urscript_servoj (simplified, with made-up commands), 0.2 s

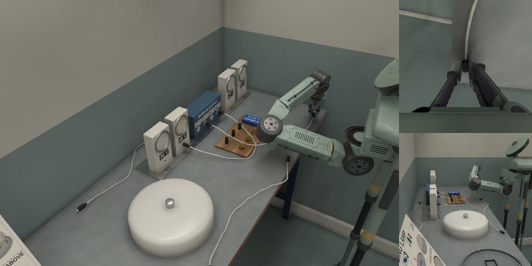R joints -18 101 63 127 -107 -87 -28, 454 -327 45, 2 -31 -95, 100 7 0, 13. Torso joints 580. Base. Camera 288 1146 976, 39 -70 -60, -88 -47 -4
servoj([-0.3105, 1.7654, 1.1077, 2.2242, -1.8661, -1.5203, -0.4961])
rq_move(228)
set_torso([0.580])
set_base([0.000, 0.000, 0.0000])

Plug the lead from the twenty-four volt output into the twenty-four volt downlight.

servoj([-0.3079, 1.8219, 1.0249, 2.1313, -1.9355, -1.5888, -0.5107])
rq_move(255)
